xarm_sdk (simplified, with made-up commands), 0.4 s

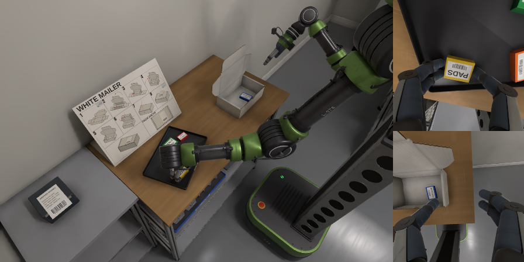R 491 -173 198, 37 2 -93, 3 -100 -1, 75, tips 0 -47 146, 12 46 147, -12 46 147. L 460 521 22, 6 2 -100, 20 -98 -1, 52, tips 0 35 145, 12 -34 147, -12 -35 147. Base. Camera 93 851 929, 40 -46 -79, -75 -66 1
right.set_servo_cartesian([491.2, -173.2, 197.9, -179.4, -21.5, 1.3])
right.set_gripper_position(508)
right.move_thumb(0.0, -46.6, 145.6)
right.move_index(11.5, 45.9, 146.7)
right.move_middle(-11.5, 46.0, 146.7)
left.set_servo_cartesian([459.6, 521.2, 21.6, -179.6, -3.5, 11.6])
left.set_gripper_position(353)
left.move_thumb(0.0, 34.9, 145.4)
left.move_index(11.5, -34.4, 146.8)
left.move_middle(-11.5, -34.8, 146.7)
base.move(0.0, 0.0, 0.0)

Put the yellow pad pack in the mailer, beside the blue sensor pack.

right.set_servo_cartesian([491.4, -173.2, 197.9, -179.2, -21.5, 1.3])
right.set_gripper_position(513)
right.move_thumb(0.0, -46.7, 145.5)
right.move_index(11.5, 46.4, 146.5)
right.move_middle(-11.5, 46.4, 146.7)
left.set_servo_cartesian([459.6, 521.0, 20.7, -179.8, -3.5, 11.6])
left.set_gripper_position(208)
left.move_thumb(0.0, 20.0, 142.4)
left.move_index(11.5, -22.9, 144.7)
left.move_middle(-11.5, -23.0, 144.7)
